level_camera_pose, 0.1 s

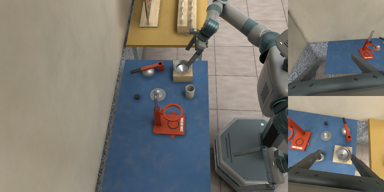R 139 1338 1173, -45 89 -1, 6 5 100, 128. L 271 1171 391, -80 59 8, 5 -6 100, 128. Base. Camera 1581, -8 83 56, 100 10 0
R535834543455589499506505600128 L568793348420559508505494600128 B500500500

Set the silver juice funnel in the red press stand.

R536849551459591507520502598128
